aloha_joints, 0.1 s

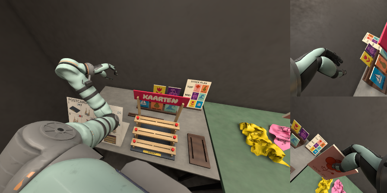R joints 65 95 -32 110 118 -83 48, 450 -324 581, 16 4 -99, 95 25 17, 3, tips 13 31 105, 21 46 106, 6 47 106. L joints 36 14 60 125 111 -155 32, 402 428 440, 49 -14 -86, -83 23 -51, 20, tips 12 -23 105, 20 -56 106, 5 -56 106. Torso joints 411. Base. Head 28 44. Camera 67 44 746, 63 33 -70, 47 -88 0
[0.620, 0.249, 1.053, 2.174, 1.944, -2.710, 0.567, 0.25, 0.012, -0.023, 0.105, 0.020, -0.056, 0.106, 0.005, -0.056, 0.106, 1.135, 1.652, -0.560, 1.922, 2.052, -1.443, 0.838, 0.04, 0.013, 0.031, 0.105, 0.021, 0.046, 0.106, 0.006, 0.047, 0.106, 0.411, 0.000, 0.000, 0.000, 0.489, 0.772]

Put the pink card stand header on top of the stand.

[0.619, 0.245, 1.042, 2.187, 1.941, -2.710, 0.576, 0.25, 0.012, -0.023, 0.105, 0.020, -0.056, 0.106, 0.005, -0.056, 0.106, 1.120, 1.663, -0.555, 1.916, 2.058, -1.428, 0.817, 0.00, 0.014, 0.035, 0.104, 0.020, 0.044, 0.105, 0.006, 0.045, 0.105, 0.411, -0.002, 0.038, 0.003, 0.487, 0.772]
